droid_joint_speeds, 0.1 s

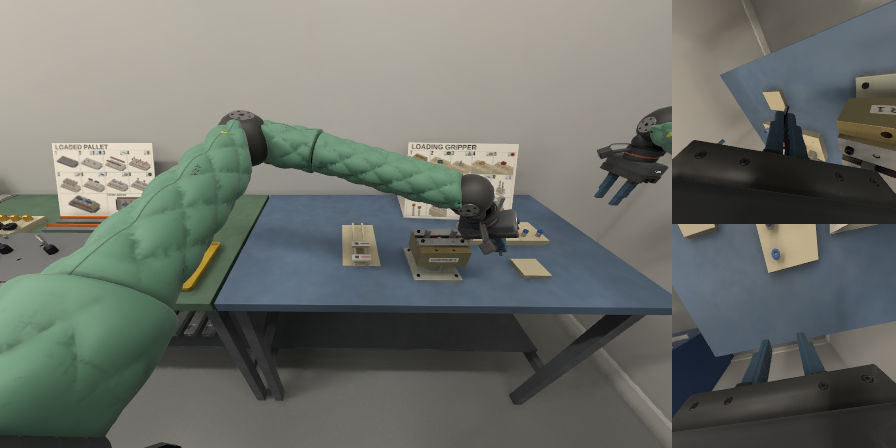R joints 96 53 -89 58 -90 97 82, 930 -659 184, 0 0 -100, 98 21 0, 36. L joints 101 14 -100 108 75 -42 -96, 664 -294 142, 21 -63 -75, 41 75 -52, 4. Torso joints 600. Base. Camera 151 13 525, 79 19 -58, 23 -97 -1

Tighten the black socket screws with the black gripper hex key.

[0.00, 0.00, 0.00, 0.00, 0.00, 0.00, 0.00, 0.67, 0.30, -0.55, -0.31, -0.39, 0.08, -0.50, -0.85, 1.00, 0.000, 0.000, 0.000, 0.00]
